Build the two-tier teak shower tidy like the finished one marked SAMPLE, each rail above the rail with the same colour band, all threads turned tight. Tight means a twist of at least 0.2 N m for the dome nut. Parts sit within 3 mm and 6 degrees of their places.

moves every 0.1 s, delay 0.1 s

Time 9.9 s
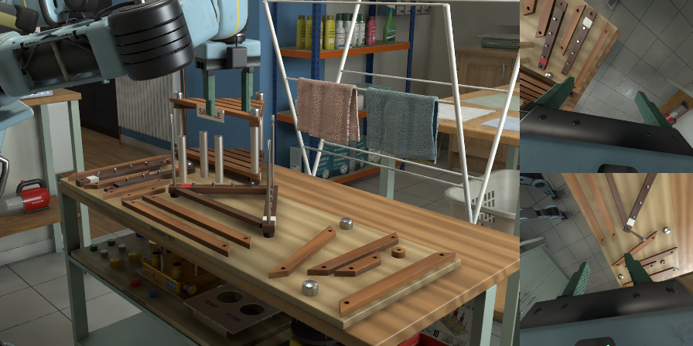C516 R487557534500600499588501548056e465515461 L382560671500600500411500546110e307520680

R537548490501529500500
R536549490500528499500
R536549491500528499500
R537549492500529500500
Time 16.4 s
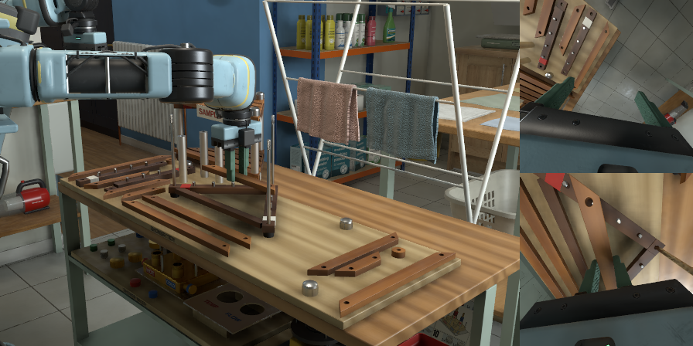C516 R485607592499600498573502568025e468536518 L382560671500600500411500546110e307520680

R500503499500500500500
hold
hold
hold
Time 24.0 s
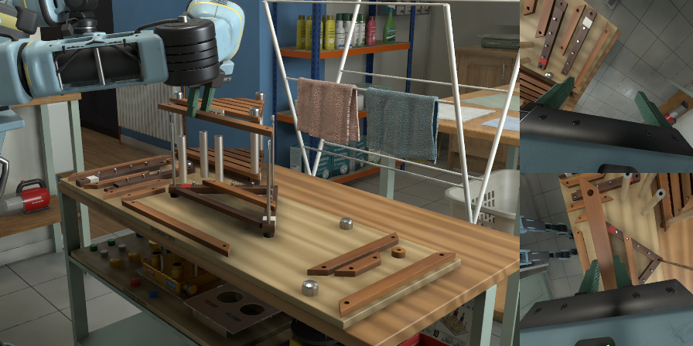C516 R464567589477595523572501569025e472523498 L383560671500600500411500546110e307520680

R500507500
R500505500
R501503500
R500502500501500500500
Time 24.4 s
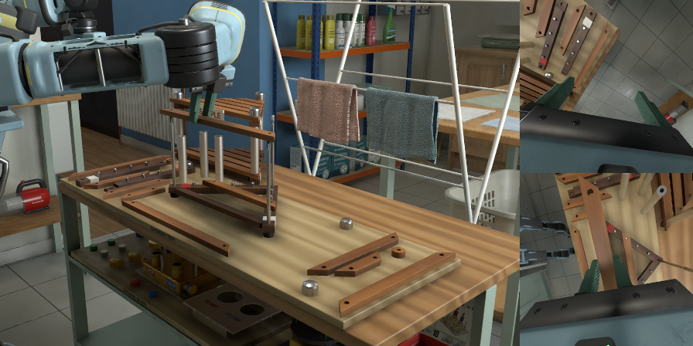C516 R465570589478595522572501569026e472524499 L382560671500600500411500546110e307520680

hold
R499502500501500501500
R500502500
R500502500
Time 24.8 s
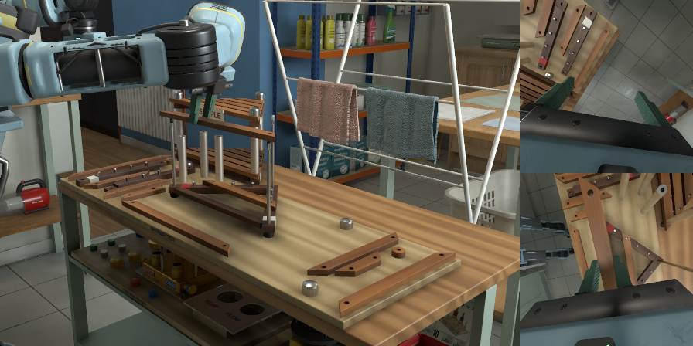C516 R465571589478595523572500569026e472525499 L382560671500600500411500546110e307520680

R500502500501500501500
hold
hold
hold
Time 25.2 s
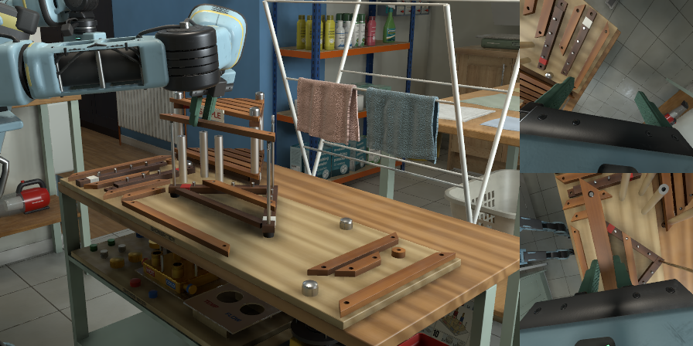C516 R465572589477595523572501569026e472525498 L382560671500600500411500546110e307520680

R501514500
R501529500
R500542500
R501548500
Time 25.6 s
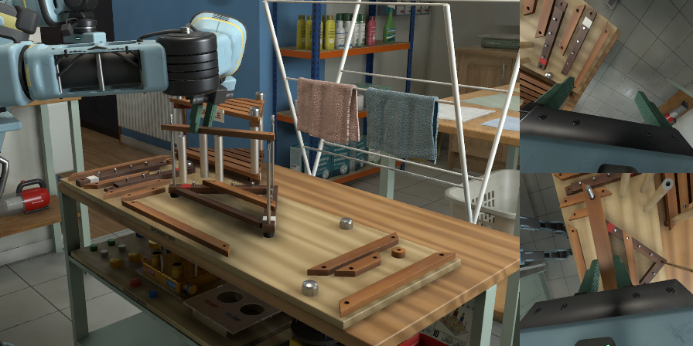C516 R465578589477594523572501569026e472529498 L382560671500600500411500546110e307520680

R502555499e499522501
R501561499499500499500
R501561499
R502501502501500501500
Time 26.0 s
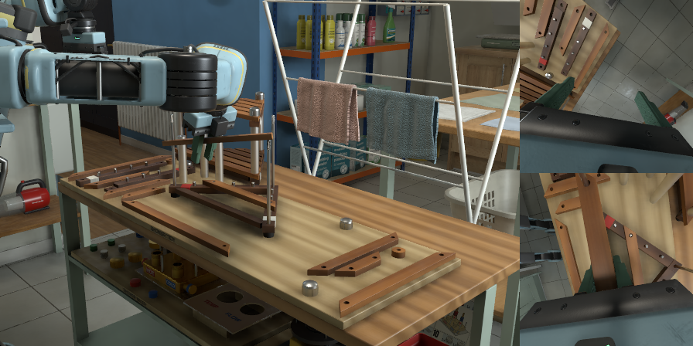C516 R465594589478595523573500569026e472535499 L382560670500600500411500546110e307520680

hold
hold
hold
hold
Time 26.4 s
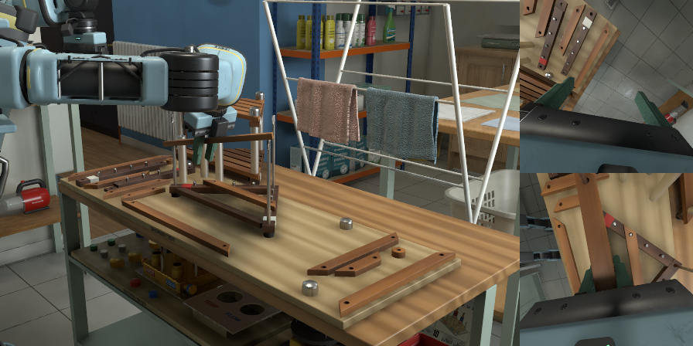C516 R466594589479595523573500569026e472535499 L382560671500600500411500546110e307520680

R500500501501500501510
R500500501501500501506
hold
R500494501498500499500
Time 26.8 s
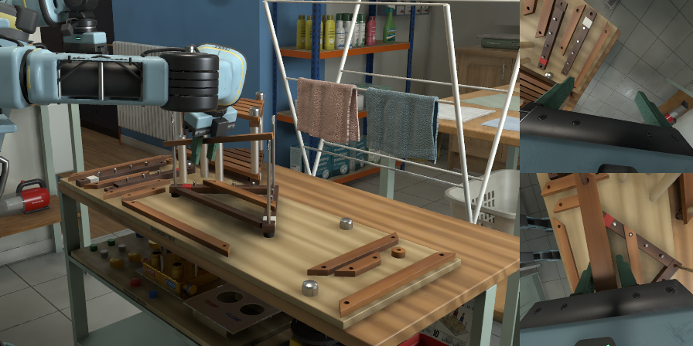C516 R466594590478595523573500569032e472535499 L382560671500600500411500546110e307520680

R499486501495500497500
R499481501493500495500
R499481500493500494500
R499483501493500495500
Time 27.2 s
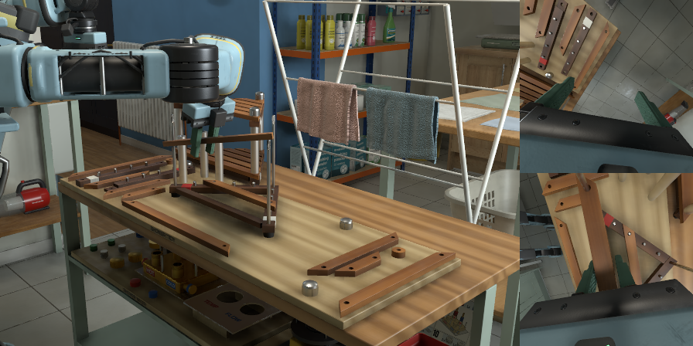C516 R466589590483597517573501569032e472531502 L382560671500600500411500546110e307520680

R499486500494500496500
R500491500496500497500
hold
R500500500
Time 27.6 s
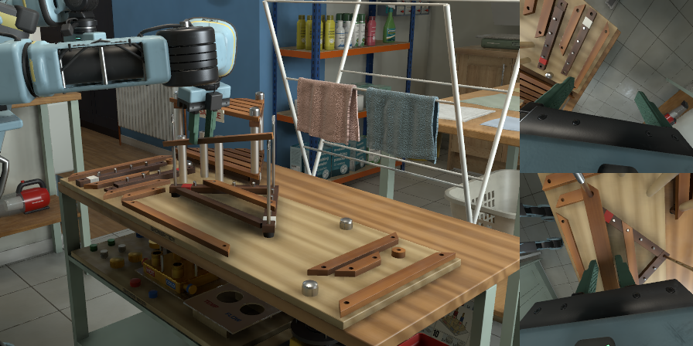C516 R465582590489599509573501568032e471525507 L382560671500600500411500546110e307520680

hold
hold
R500500501500500500468
hold
R500500500
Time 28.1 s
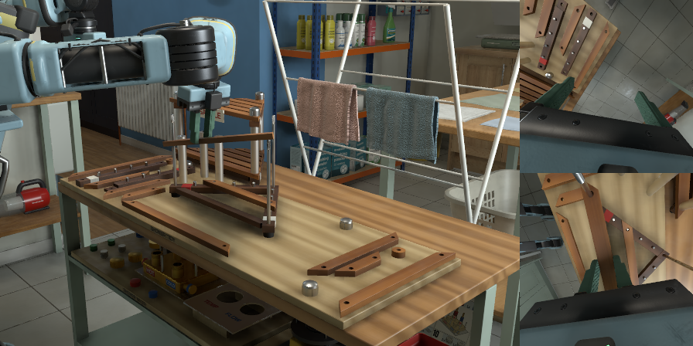C516 R465582590490599509573502568026e471525507 L382560671500600500411500546110e307520680

hold
R500499500
R500496500501500501500
R500492500503500502500
R500489499504500503500
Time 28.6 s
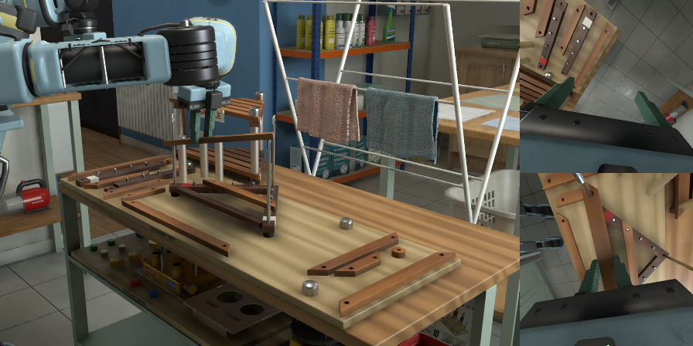C516 R466582590489599509573502568026e471525507 L383560671500600500411500546110e307520680

R500487499504500503500
R500486500504500503500
R499486500504500503500
R500485499504500502500
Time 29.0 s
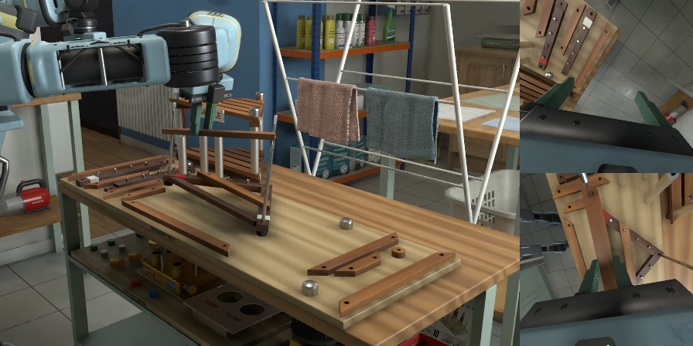C516 R465577590483597515573502569026e472525504 L383560671500600500411500546110e307520680

R501486499504500502500
R500488500504501502500
R500491500503501502500
R500492500503500501500
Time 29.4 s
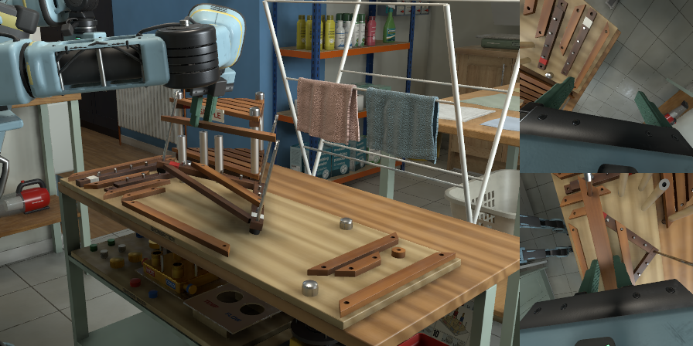C516 R465572589479596520573502568026e472525501 L383560671500600500411500546110e307520680

R500495500
R500497500501500500500
hold
hold
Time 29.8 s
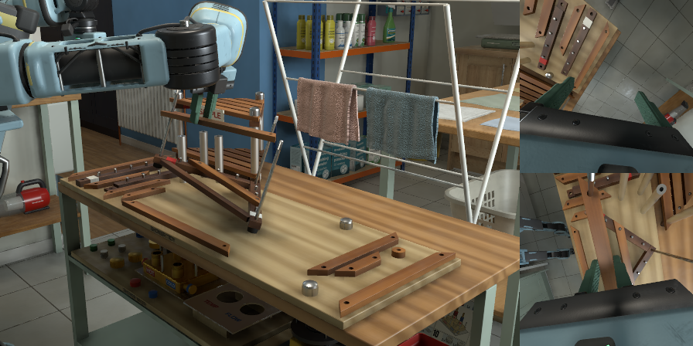C516 R465571589477595522573502568026e472525500 L382560671500600500411500546110e307520680

R502499499
R503499498500501499500
R506499498500502499500
R508500497500503499500
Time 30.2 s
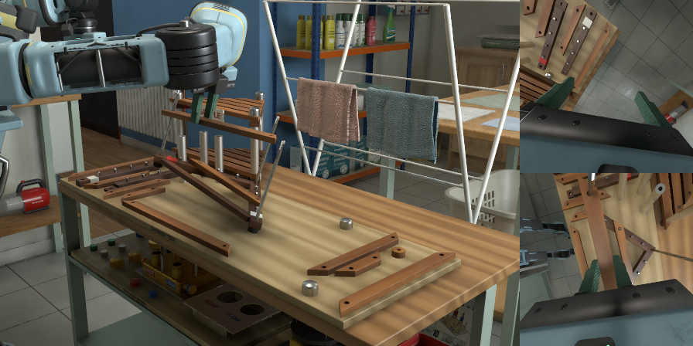C516 R466570589477595522573502568026e472525499 L382560671500600500411500546110e307520680

R510500496500503499500
R511500495500503499500
R511500495500504499500
R510501496500504499500e500497496
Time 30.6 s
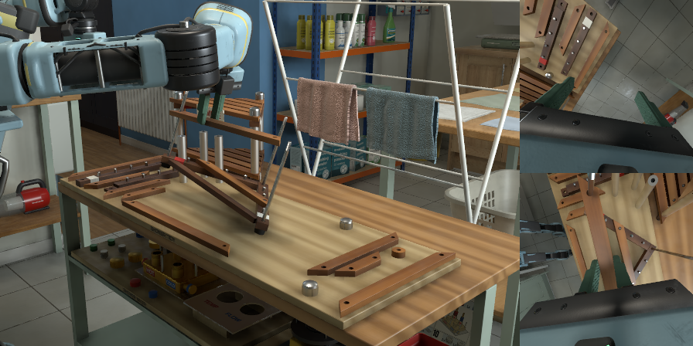C516 R470571588479595523577501564026e472525498 L382560671500600500411500546110e307520680

R510501497e500497498
R510500498500501499500e500499499
R508500499500501499500
R506499499
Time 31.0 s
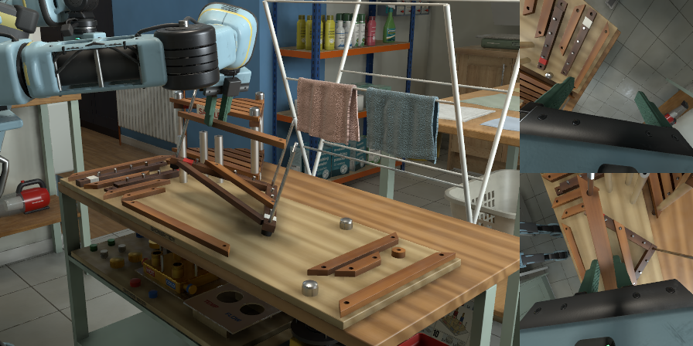C516 R474571587480595524579501562026e472525497 L382560671500600500411500546110e307520680

L500500500
hold
hold
R499501500
R498503500
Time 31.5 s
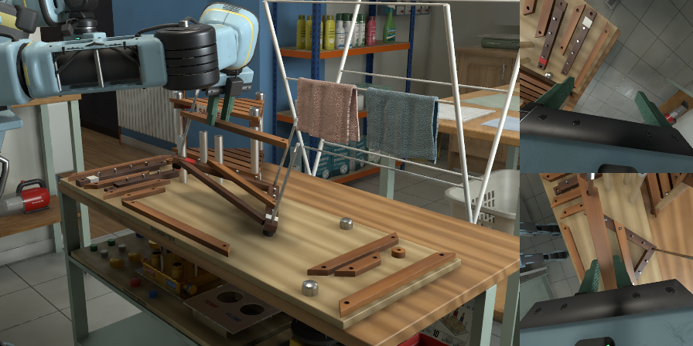C516 R475571587480595524579501562026e472525497 L382560671500600500411500546110e307520680

R495506500
R493508500500501500500
R491511500
R490513500501500500500
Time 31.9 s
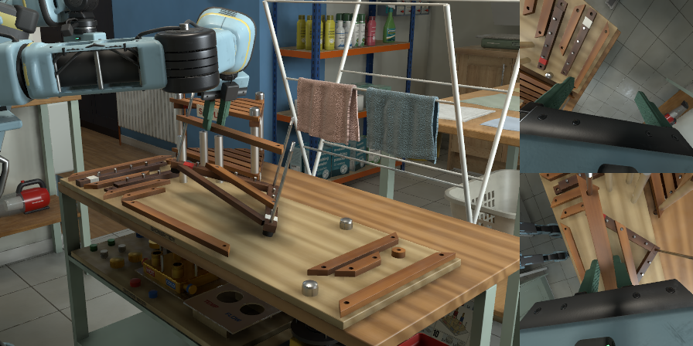C516 R472574587480595524579501562026e472526496 L382560671500600500411500546110e307520680

R489514500
R490513500500500501500
R490514500
R491514500
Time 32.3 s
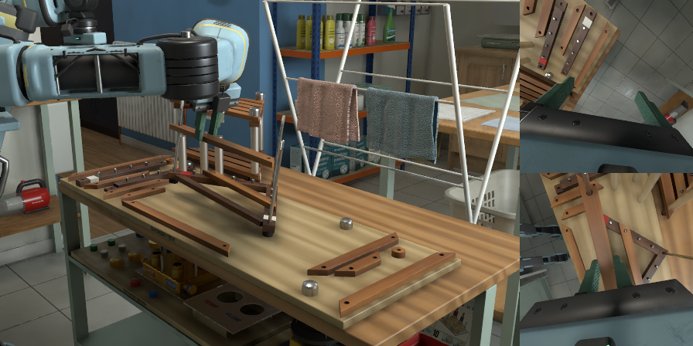C516 R468580587479594525579501562026e473529495 L382560671500600500411500546110e307520680

R492512500
R493511500501501501500
R495508500
R498506499
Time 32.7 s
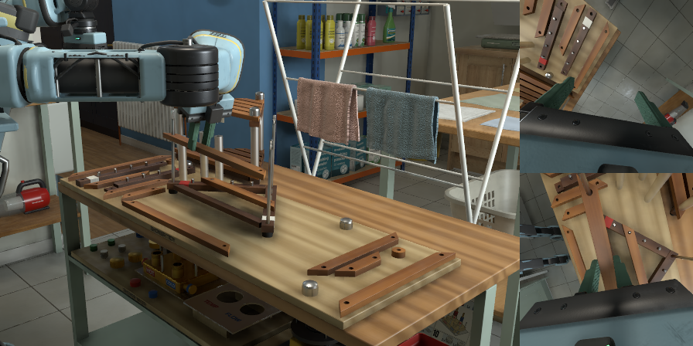C516 R464586587478594526579501562026e473532495 L382560671500600500411500546110e307520680

R498505499
R498505499
R499503500
R500502500
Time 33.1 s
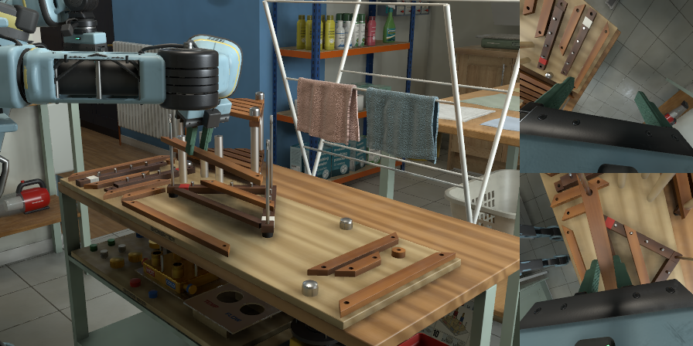C516 R463588587478594526579501562026e473533494 L382560671500600500411500546110e307520680

hold
hold
hold
R501498500499500499500
R501495499
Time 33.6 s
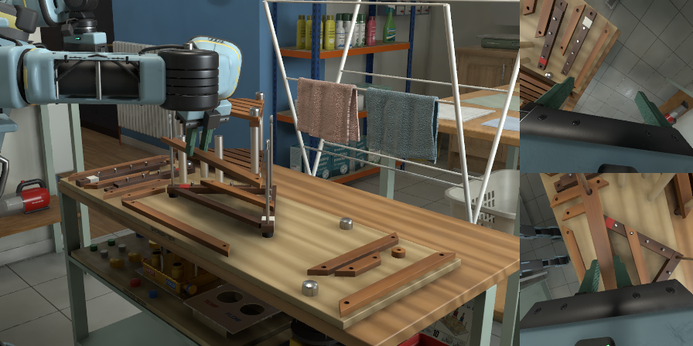C516 R463588587478594526579501562026e473533494 L382560671500600500411500546110e307520680

R500491499498500498500
R500489499498500498500e500489504
R500487500498500499500e500489504
R500487500e500492504
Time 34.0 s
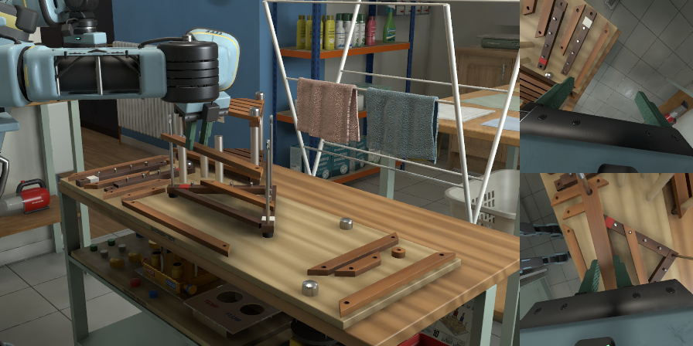C516 R463584587481595523579501562026e473530496 L382560671500600500411500546110e307520680

R500488500499499499500e499493503
R500490500e499494503
R500494500
R500498500
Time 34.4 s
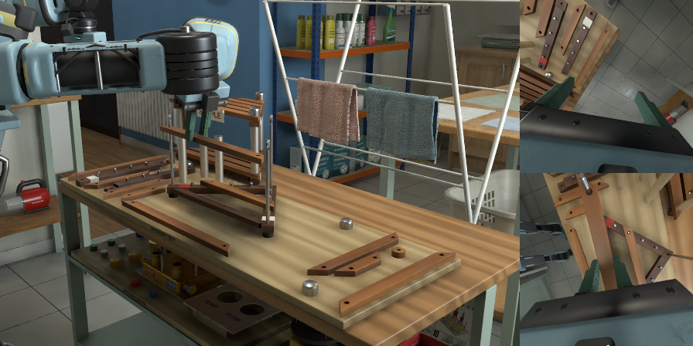C516 R463580587482596522578501562026e472527497 L382560671500600500411500546110e307520679

hold
R500498500
hold
hold
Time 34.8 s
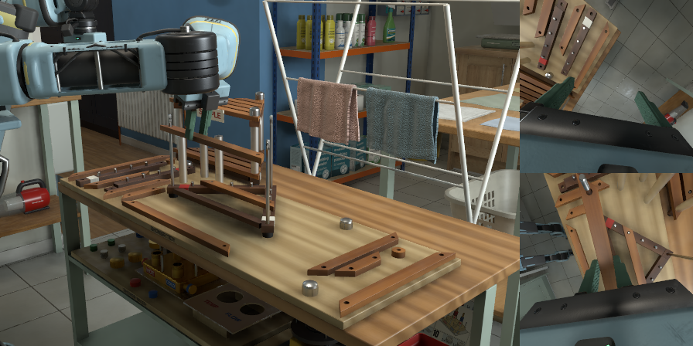C516 R463579587482596522578501562026e472527497 L382560671500600500411500546110e307520679

hold
R499499500
R499497500
R499493500
R500490500499500499500
R500488500
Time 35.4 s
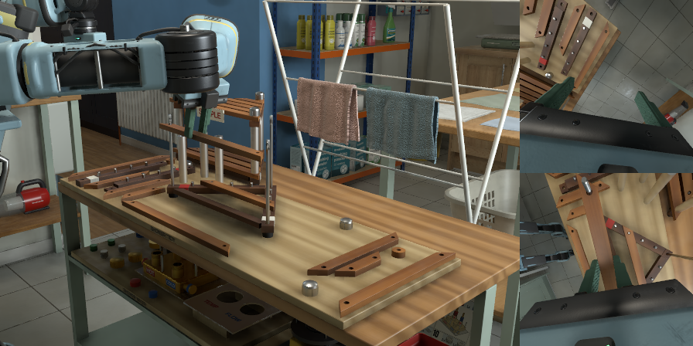C516 R462578587482596522578501562026e472526497 L382560671500600500411500546110e307520679

R500488500498500499500
R500488500
R500489501
R501493501499498500500
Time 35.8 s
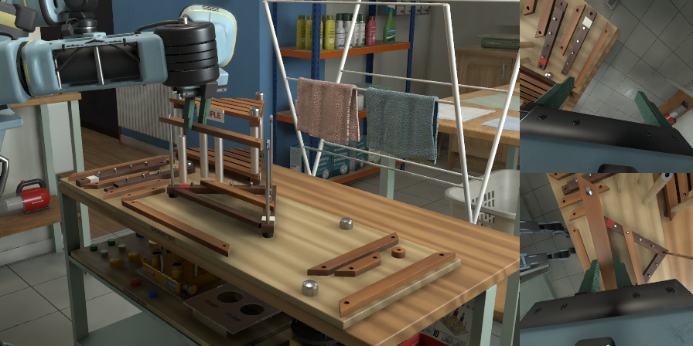C516 R462573587483596520578501562026e472523498 L382560671500600500411500546110e307520679

R503497502499497500500
R504499503499496500500
R503500503500495500500
R502500502500496500500
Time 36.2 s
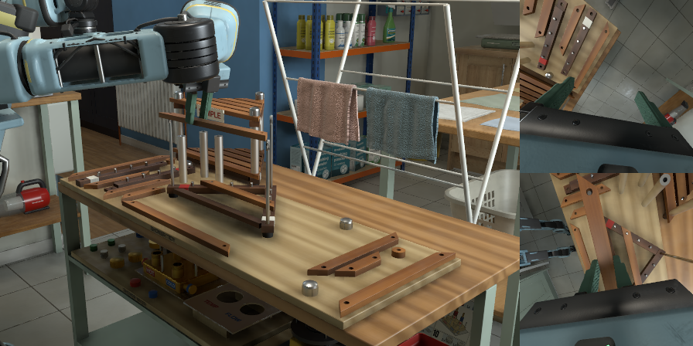C516 R464571588482597518576502565026e472522500 L382560671500600500411500546110e307520679

R502500501
R501500501500499500500
hold
R500500500
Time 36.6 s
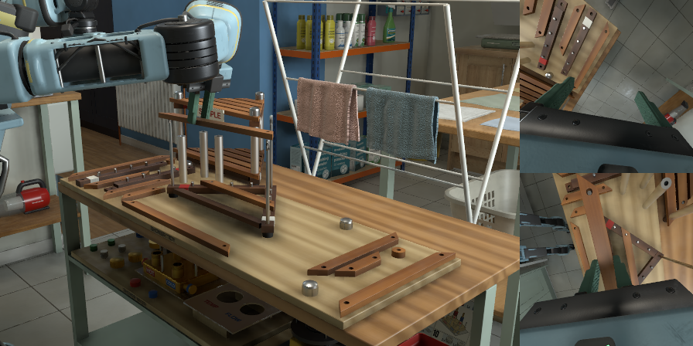C516 R464571588481597517573502568026e472523501 L382560671500600500411500546110e307520679

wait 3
R500500500501500500500
R500501500
R500502500501500501500
hold
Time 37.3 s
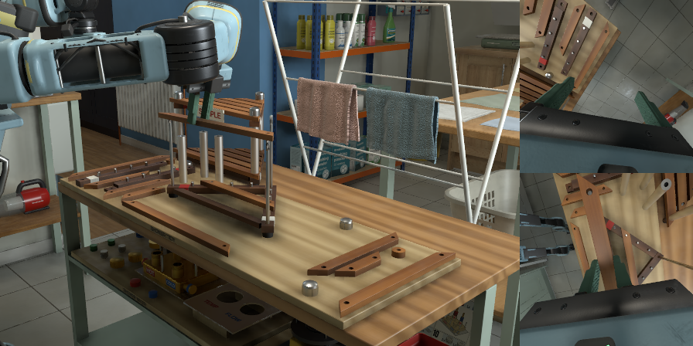C516 R464571588481596518573501569026e472523500 L382560671500600500411500546110e307520679

R501501500501500501500
R500501500
R500502500
hold
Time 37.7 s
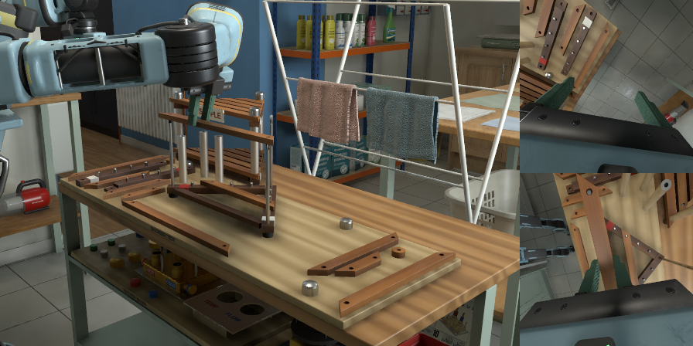C516 R464572589479596520573502569026e472524500 L382560671500600500411500546110e307520679

hold
hold
R500502500501500501500
R499505500
R500508499
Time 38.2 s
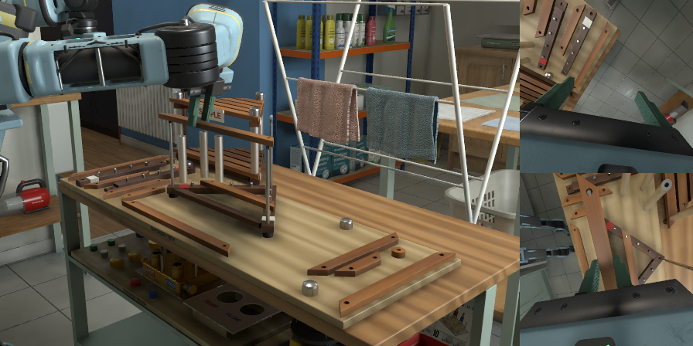C516 R464572589479596520573502569026e472525500 L382560671500600500411500546110e307520679

R500509500
R500510500
R500509500
hold
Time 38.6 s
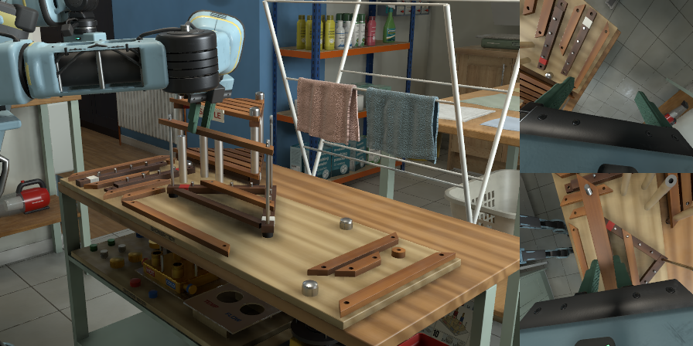C516 R464576589478595521573502569026e472527499 L382560671500600500411500546110e307520679

hold
hold
R500512500
R500525500
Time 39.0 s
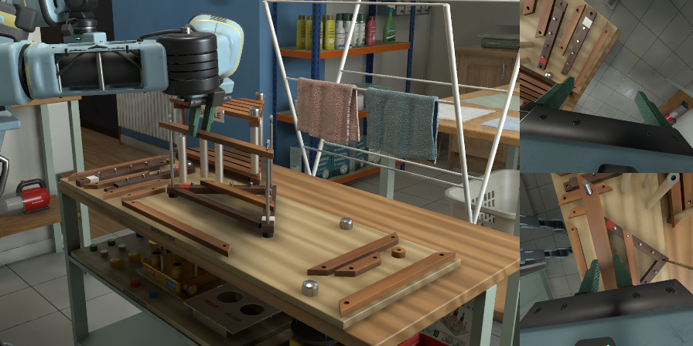C516 R464578588478595521573502569026e472527499 L382560671500600500411500546110e307520679

R500536500e500514500
R500541500e500516501
R500544500e499520502
R500543500e499521503
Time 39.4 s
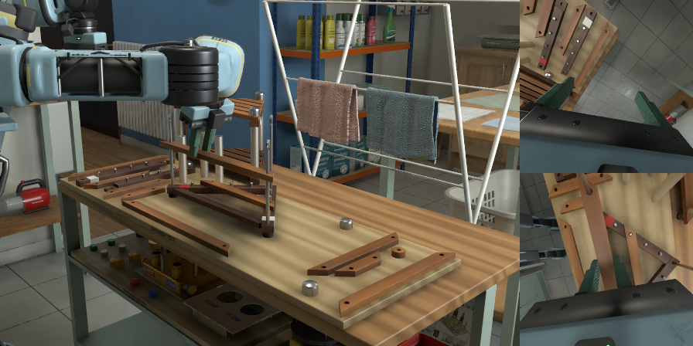C516 R464592589478595521573502569026e472534499 L382560671500600500411500546110e307520679

R500538500e498518503
R500535500e498517503
R501525501
R500517500
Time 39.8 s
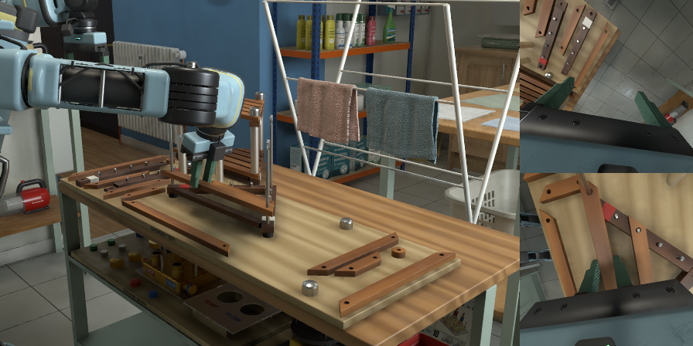C516 R464609589478595521573502569026e471542501 L382560671500600500411500546110e307520680

R500507500
hold
hold
hold
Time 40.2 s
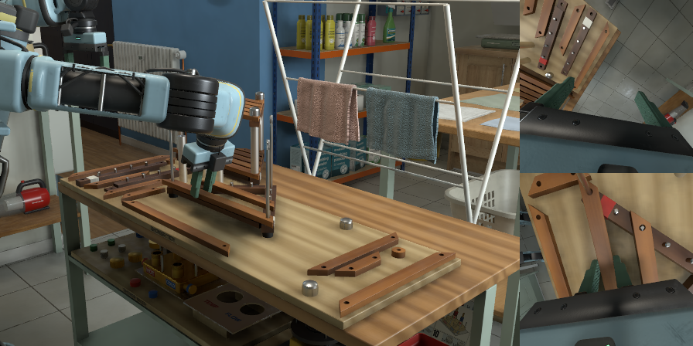C516 R464614589478595521573501569026e471544501 L382560671500600500411500546110e307520680

R500501500500500500510
hold
hold
hold
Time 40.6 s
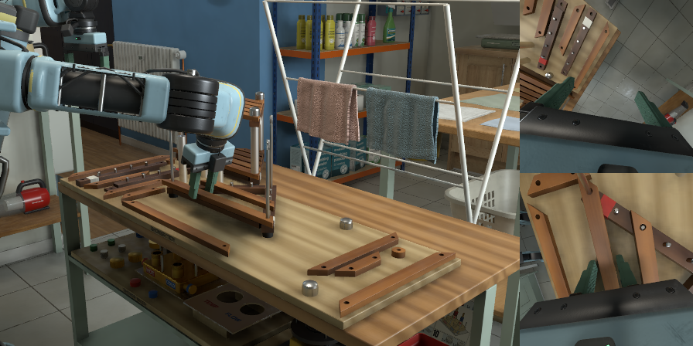C516 R464614589478595521573501569036e471544501 L382560671500600500411500546110e307520680

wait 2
R500487500
R500471500
R500454500
R499445500
